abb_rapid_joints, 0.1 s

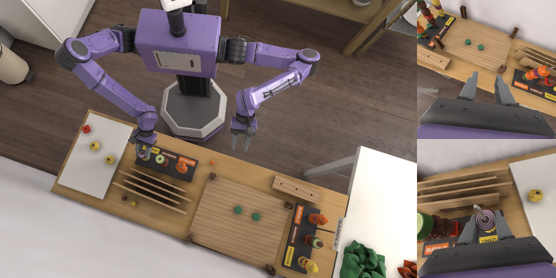R joints 139 18 40 121 -91 -63 -47, 532 -116 108, 66 -15 -74, -22 -98 0, 36. L joints 152 85 53 135 52 92 23, 473 301 249, 67 0 -74, 0 -100 0, 39. Torso joints 700. Base. Camera 701 207 1303, -23 -3 -97, -12 99 0
T_ROB_R: MoveAbsJ [139.1,17.7,40.2,120.7,-91.4,-63.5,-47.1], vmax, fine, tool0;
T_ROB_R: g_MoveTo 36.2;
T_ROB_L: MoveAbsJ [152.1,85.1,53.2,134.8,51.8,91.7,23.3], vmax, fine, tool0;
T_ROB_L: g_MoveTo 38.6;
Set_torso [700.4];
Set_base [0.0,0.0,0.0];

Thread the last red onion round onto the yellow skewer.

T_ROB_R: MoveAbsJ [137.4,16.8,39.4,120.3,-93.0,-62.9,-45.7], vmax, fine, tool0;
T_ROB_R: g_MoveTo 34.2;
T_ROB_L: MoveAbsJ [152.1,85.0,53.2,134.7,51.8,91.6,23.3], vmax, fine, tool0;
